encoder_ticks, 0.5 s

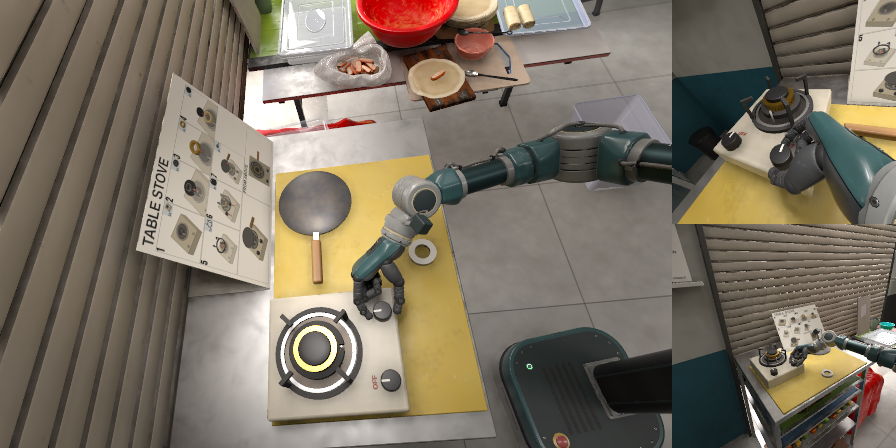R joints 26 50 -20 83 95 -51 13, 602 -240 935, 0 77 -64, 100 -2 -2, 25, tips 17 18 124, 15 71 125, 7 45 64, -10 42 56, -22 41 51. Torso joints 727. Base. Camera 638 -76 1622, 1 -47 -88, -97 19 -12
2342,2614,1815,2992,3127,1465,2199,25,17,18,124,15,71,125,7,45,64,-10,42,56,-22,41,51,727,0,0,2048

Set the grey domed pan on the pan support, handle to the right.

2348,2624,1817,3001,3123,1461,2216,48,15,3,125,15,90,126,6,43,74,-10,39,64,-21,39,56,727,0,0,2048
